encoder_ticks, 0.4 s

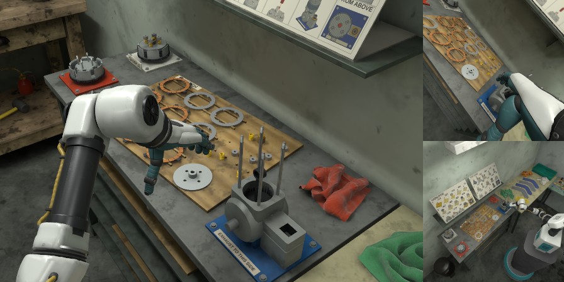R joints 6 47 125 40 -84 23, 439 -353 221, 1 0 -100, 100 4 1, 96, tips 15 -24 117, 21 117 117, 4 118 119, -13 119 115, -28 115 94. Torso joints 449. Base. Camera -18 -763 759, 65 45 -61, 57 -82 0
2120,2584,3469,2508,1088,2307,96,15,-24,117,21,117,117,4,118,119,-13,119,115,-28,115,94,449,0,0,2048

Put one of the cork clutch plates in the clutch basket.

2130,2566,3468,2498,1070,2298,96,15,-23,117,21,117,117,4,118,118,-13,119,115,-28,115,94,449,52,-6,2156
